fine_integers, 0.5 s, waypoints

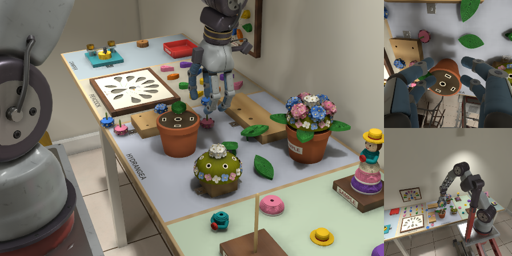R 703 302 123, -9 15 -98, 7 -98 -16, 45, tips 18 -31 147, 18 30 147, -18 30 146, -18 -30 146. Base. Camera 304 -577 585, 33 81 -48, 92 -39 -4
70337,30172,12347,-29793,-1222,1192,4497,1842,-3068,14699,1842,3029,14673,-1842,3021,14646,-1842,-3023,14646,0,0,0

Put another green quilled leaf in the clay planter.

72516,28290,9884,-26818,11865,2868,4528,1842,-3032,14694,1842,2992,14655,-1842,3042,14645,-1842,-3044,14646,-49,-2,0
